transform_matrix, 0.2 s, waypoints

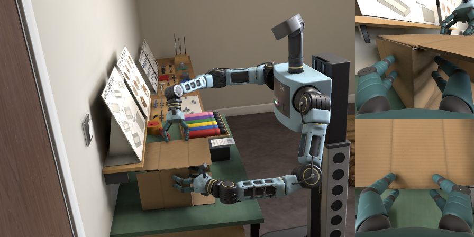R 595 -24 990, 10 54 -83, 99 -14 2, 71, tips 21 -45 131, 19 42 131, -19 40 131, -19 -42 131. L 605 214 933, 65 -76 0, -76 -65 0, 76, tips 19 46 131, 19 -46 131, -19 -46 131, -19 45 131. Base. Camera 729 1647 1756, -8 -93 -37, -99 13 -11
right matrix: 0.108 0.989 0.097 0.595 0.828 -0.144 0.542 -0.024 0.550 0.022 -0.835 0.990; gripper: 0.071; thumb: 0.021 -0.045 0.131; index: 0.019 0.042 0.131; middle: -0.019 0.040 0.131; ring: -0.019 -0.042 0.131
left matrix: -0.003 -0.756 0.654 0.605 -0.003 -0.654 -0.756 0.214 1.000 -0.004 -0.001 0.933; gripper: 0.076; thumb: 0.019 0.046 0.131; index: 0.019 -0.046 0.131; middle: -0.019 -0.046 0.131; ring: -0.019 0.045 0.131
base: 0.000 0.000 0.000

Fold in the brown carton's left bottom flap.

right matrix: 0.102 0.993 0.062 0.595 0.833 -0.119 0.540 -0.021 0.543 -0.004 -0.840 0.979; gripper: 0.075; thumb: 0.020 -0.046 0.131; index: 0.019 0.046 0.131; middle: -0.019 0.046 0.131; ring: -0.019 -0.046 0.131
left matrix: 0.000 -0.865 0.503 0.605 -0.010 -0.503 -0.865 0.220 1.000 -0.005 -0.009 0.931; gripper: 0.064; thumb: 0.019 0.047 0.131; index: 0.019 -0.043 0.131; middle: -0.019 -0.044 0.131; ring: -0.019 0.044 0.131
